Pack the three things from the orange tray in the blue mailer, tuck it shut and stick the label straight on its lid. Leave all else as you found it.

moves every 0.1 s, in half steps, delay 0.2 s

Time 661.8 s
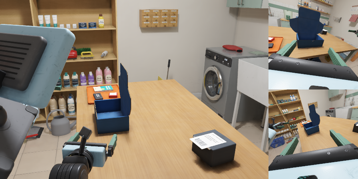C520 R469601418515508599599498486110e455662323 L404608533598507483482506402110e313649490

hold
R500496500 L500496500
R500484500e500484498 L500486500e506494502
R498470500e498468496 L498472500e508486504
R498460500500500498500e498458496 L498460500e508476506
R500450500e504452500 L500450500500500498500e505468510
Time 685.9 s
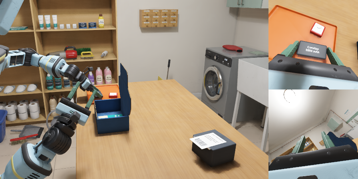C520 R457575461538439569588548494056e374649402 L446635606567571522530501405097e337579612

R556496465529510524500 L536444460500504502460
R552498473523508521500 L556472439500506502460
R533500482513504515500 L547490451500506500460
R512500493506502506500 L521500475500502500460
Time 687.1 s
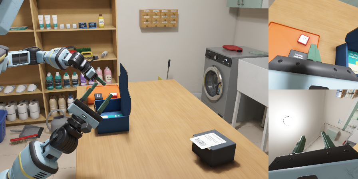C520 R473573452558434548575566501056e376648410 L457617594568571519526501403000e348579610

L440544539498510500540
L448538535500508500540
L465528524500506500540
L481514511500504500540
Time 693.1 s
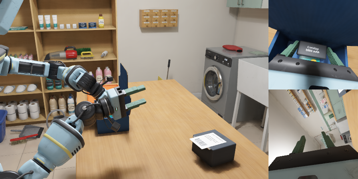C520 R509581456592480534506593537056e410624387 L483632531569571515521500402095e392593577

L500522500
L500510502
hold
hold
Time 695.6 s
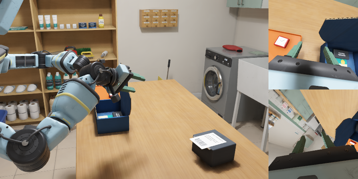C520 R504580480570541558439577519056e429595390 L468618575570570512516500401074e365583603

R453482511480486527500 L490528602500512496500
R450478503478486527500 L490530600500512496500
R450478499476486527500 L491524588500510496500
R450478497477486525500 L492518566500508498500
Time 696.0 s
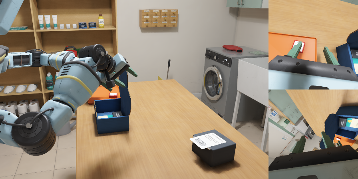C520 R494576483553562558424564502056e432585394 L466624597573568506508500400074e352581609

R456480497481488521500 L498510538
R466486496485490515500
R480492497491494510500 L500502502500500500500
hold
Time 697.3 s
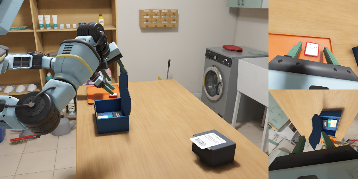C520 R483571482533580550414547482056e435573400 L468636610574567503504500400074e352585608

L502514500
hold
hold
L498500500500498500460
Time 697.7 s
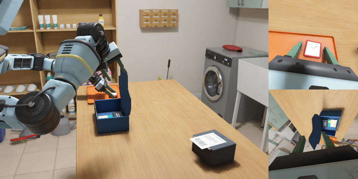C520 R482571482533580550414547482056e435572400 L469641610574567503504500400074e354586607

L498500500500498500460
L500500500500500500460
L500500500500500500460
L500500500500500500490
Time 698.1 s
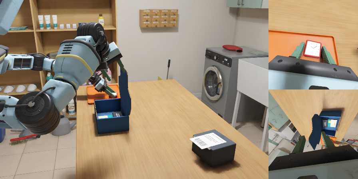C520 R482571482533580550414547482056e435572400 L469641610574567504505500400054e354586607

L500500500500500500490
L500500500500500500490
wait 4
L500472500
L500444500
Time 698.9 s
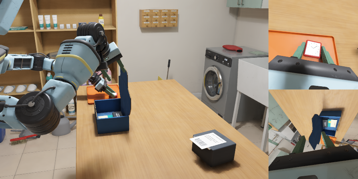C520 R482571482533580550414547482056e435572400 L469641610574567503505500400053e354586607

L500416498
L499408490
L498418474500496500500
L497442452500492500500
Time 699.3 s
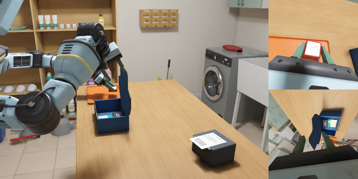C520 R482571482533580550414547482056e435572400 L469625609574567504505500400053e352581609

R500500500 L494470426500488500500
L493488407500486500500
L494500395500486500500e531506488
L498504392500486500500e543510482
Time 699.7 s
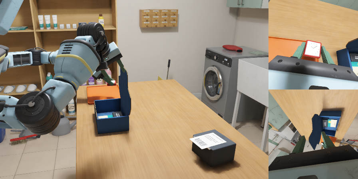C520 R482571482533580550414547482056e435572400 L468617597574567508511500401053e352580609

L506504392500490500500e554516475
L514506391500494500500e564520466
L522502391e570516460
L522504391
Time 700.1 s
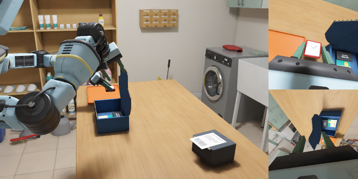C520 R482571482533580550414547482056e435573400 L469618574573567514520500402053e361582605

L524502393
L524502393
L524504393
L524504399e564506434
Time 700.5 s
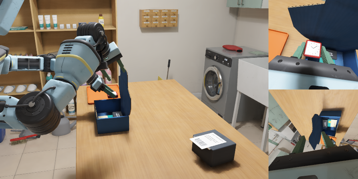C520 R482571482533580550414547482056e435573400 L474618551573567515520500402053e376586596

L519502421
L511500447
L504502474
hold
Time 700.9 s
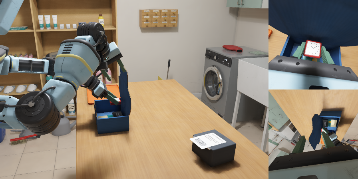C520 R483571482533580550414547482056e435572400 L479619531573567515520500402053e389588582

hold
L508514502
L514530503
L514544503
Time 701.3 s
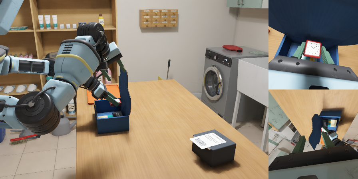C520 R482571482533580550414547482056e435572400 L479619530573567515520500402053e391589580

L510546503
L504540502
L500530500
L500522500
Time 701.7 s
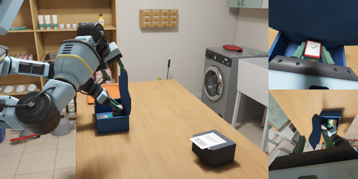C520 R482571482533580550414547482056e435572400 L482629530573567515520500402053e391592579

L500518500
hold
hold
hold
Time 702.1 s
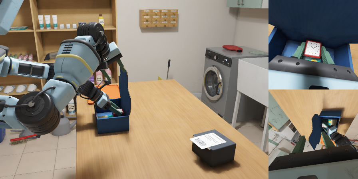C520 R482571482533580550414547482056e435572400 L482633530573567515520500402053e390595578

L500500500
L500500500500500500514
hold
L500500500
hold
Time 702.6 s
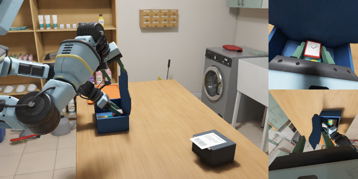C520 R482571482533580550414547482056e435572400 L482633530573567515520500402067e390595578

R500500504 L500496500
R499494520 L496474500
R500488542 L490450501e503470510
R498480566498500500500 L481442511
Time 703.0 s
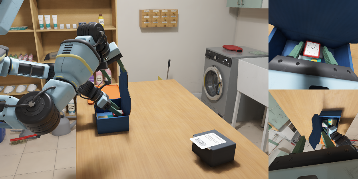C520 R482571483533580550414547482056e435572400 L482633530573567515520500402067e390595578

R499476584 L473446524500500502477
R499474594 L457462548
R499476594 L442478569500500504500
R499486590 L433492580
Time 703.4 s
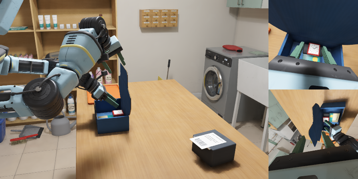C520 R482566500533580550413547482056e434565417 L476620535573567515520500402048e387588585

R501496580 L435492578500500504500e424482568
R507514558 L448496563e437482552
R510530537 L463496542
R511538519 L483500521
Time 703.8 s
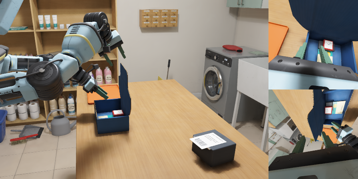C520 R482564516533580550414547482056e431559430 L463618550571569515520500402044e375586596

R509530513 L496498506
R506520506
hold
hold
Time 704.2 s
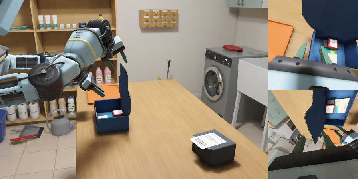C520 R484572521533580550414547482056e430562435 L460618554571569515520500402044e369585601

hold
R510520507 L506518500
R519538515 L510536503
R521548519 L510544503
R515542519500500500468 L510540503500498500476
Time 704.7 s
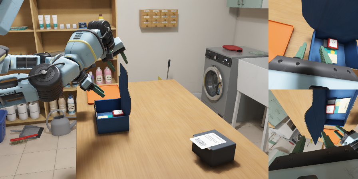C520 R485573521533580550414547482056e430563435 L460619554571569515520500402044e369585601

R498532508 L508536502
R478518499 L506528500500500500465
R466510494e512518473 L504516500
R466506494
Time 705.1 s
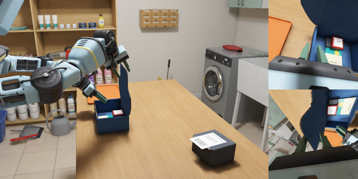C520 R487582525533580550414547482038e429566438 L462628554570570515521500402021e369590599

R480504497
hold
hold
R500500500500498500476
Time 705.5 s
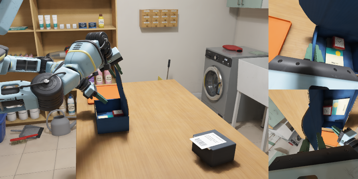C520 R481583523533580550414547482024e430570433 L462629554571569515521500402009e369590599

hold
hold
hold
hold
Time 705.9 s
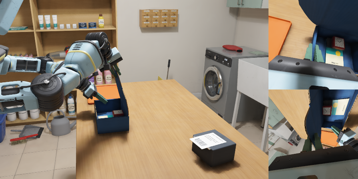C520 R481583523533580550414547481006e430570433 L462629554571569515521500402009e369590599

hold
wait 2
R504496500
hold
hold
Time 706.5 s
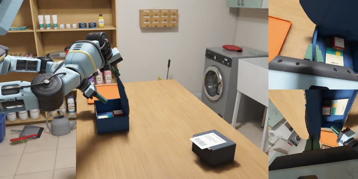C520 R481583523532581550413546481003e430570433 L462629554571569515521500402009e369590599

R502496500
hold
R502496500502500494500
R500498500505500482500
R496502498508500468500
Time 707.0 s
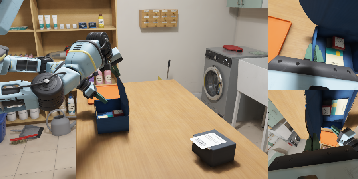C520 R481583523533580550414547481003e430570434 L463629554571569515521500402009e369590599

R494504498508500462500
R494504498508500462500
R494506498508500460500
R494506498508500460500
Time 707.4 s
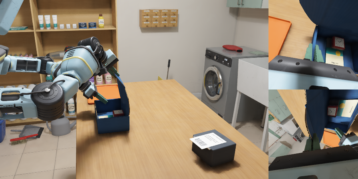C520 R480584523548570553425564484003e432575427 L463629554571569515521500402009e369590599

R496508498508500462500
R496508500508500462500
R496508500508500460500
R498508500508502460500
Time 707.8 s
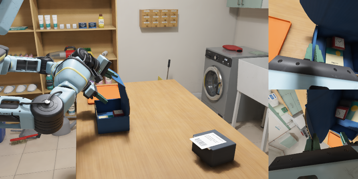C520 R479586523565551557445583488003e433583420 L463629554571569515521500402009e369590599

R498508500508502462500
R500510500508500462500
R500510500508500462500e491536487
R500510500508502462500
